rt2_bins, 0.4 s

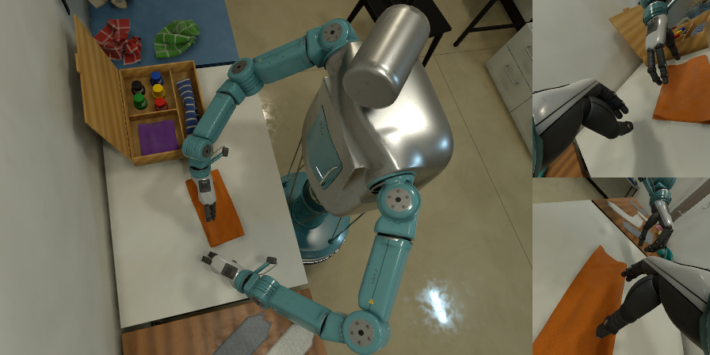R 481 19 58, 0 -2 -100, 4 100 -2, 96, tips 15 -12 123, 21 106 124, 4 106 125. L 493 221 82, 18 -33 -93, -77 53 -34, 17, tips 15 -31 124, 21 -62 125, 4 -62 125. Base. Camera 531 404 1275, -20 -33 -92, -96 23 12

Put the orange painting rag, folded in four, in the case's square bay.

0 122 133 121 129 128 161 0 128 128 128 128 128 128 128 128 128 128 128 128 128 128 128 212 128 128 128 128 128 128 128 128 128 128 128 128
